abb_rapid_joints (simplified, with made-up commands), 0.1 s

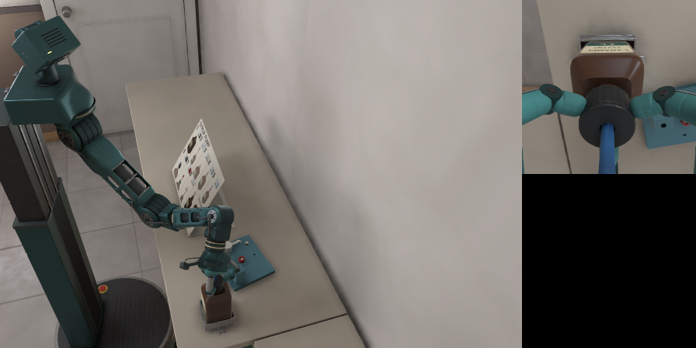R joints 34 42 77 -39 -104 -119, 472 -347 176, 1 1 -100, 34 94 1, 42, tips 0 -31 137, 25 14 135, -24 14 135. Torso joints 704. Base. Camera 463 -1207 1377, 12 75 -66, 99 -13 3
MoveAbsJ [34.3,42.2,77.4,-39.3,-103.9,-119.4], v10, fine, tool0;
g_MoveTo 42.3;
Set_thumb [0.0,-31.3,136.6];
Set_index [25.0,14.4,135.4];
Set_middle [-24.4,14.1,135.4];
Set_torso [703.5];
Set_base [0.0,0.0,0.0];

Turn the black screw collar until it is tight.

MoveAbsJ [33.8,45.9,70.0,-43.3,-110.6,-106.2], v300, fine, tool0;
g_MoveTo 27.5;
Set_thumb [0.0,-30.3,135.6];
Set_index [23.0,13.4,134.4];
Set_middle [-23.4,13.1,134.4];
Set_base [0.2,0.0,0.0];
